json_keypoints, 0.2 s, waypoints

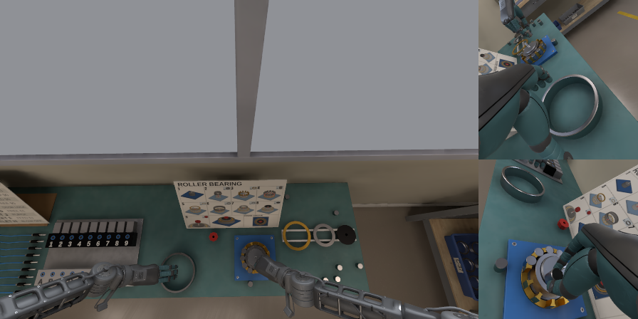R 125 -93 99, 0 1 -100, 49 87 0, 8, tips 16 30 124, 16 61 126, 6 45 63, -10 43 56. L 98 321 98, 0 0 -100, -2 100 0, 96, tips 15 30 113, 21 -123 113, 4 -123 114, -13 -124 111. Base. Head 0 69. Camera 216 0 1031, 36 0 -93, 0 -100 0
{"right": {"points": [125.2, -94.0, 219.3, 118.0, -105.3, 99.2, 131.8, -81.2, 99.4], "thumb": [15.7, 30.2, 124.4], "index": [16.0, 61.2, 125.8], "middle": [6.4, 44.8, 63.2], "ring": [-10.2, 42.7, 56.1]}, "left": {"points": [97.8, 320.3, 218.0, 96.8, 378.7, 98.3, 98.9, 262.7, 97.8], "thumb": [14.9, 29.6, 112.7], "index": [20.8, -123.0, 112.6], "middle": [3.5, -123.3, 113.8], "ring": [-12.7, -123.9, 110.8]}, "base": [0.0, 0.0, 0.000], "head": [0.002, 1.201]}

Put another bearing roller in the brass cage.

{"right": {"points": [101.3, -75.0, 200.3, 97.7, -83.7, 80.3, 104.0, -64.8, 80.4], "thumb": [18.1, 49.2, 118.4], "index": [18.6, 43.3, 119.5], "middle": [6.4, 44.8, 63.1], "ring": [-10.2, 41.9, 56.7]}, "left": {"points": [97.8, 320.3, 218.1, 96.8, 378.7, 98.3, 98.9, 262.7, 97.9], "thumb": [14.9, 29.7, 112.6], "index": [20.7, -123.2, 112.4]}, "base": [0.0, -0.1, 0.000]}
